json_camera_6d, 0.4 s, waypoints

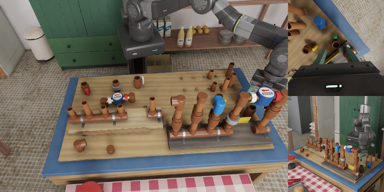R 472 9 801, 3 66 75, 80 43 -41, 65. Base. Camera 763, -3 -66 -75
{"arm": {"position": [0.472, 0.009, 0.801], "rotation": [0.598, -0.612, 0.518, 0.801, 0.434, -0.412], "gripper": 0.065}, "base": [0.000, 0.000, 0.000]}

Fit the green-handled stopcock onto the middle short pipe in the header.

{"arm": {"position": [0.474, 0.066, 0.865], "rotation": [0.599, -0.614, 0.513, 0.800, 0.433, -0.416], "gripper": 0.065}, "base": [0.000, 0.000, 0.000]}
